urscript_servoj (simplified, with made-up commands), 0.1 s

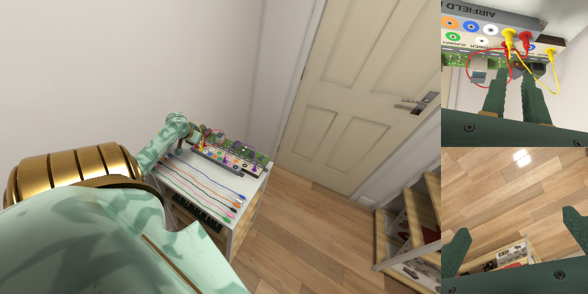R joints 17 140 -10 122 162 -87 39, 294 -398 421, 0 0 -100, 0 100 0, 110. L joints -10 37 32 111 52 -91 33, 380 596 143, 50 39 -78, -38 90 21, 18. Torso joints 417. Base. Head 50 42. Camera 95 65 621, 48 57 -67, 77 -64 0
right: servoj([0.3051, 2.4468, -0.1804, 2.1344, 2.8284, -1.5113, 0.6790])
right: rq_move(0)
left: servoj([-0.1776, 0.6488, 0.5542, 1.9303, 0.9151, -1.5915, 0.5813])
left: rq_move(212)
set_torso([0.417])
set_base([0.000, 0.000, 0.0000])
set_head([0.8750, 0.7320])

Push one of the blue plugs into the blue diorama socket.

right: servoj([0.3039, 2.4472, -0.1790, 2.1342, 2.8286, -1.5109, 0.6795])
left: servoj([-0.2077, 0.7673, 0.5302, 1.9544, 1.0634, -1.8075, 0.5548])
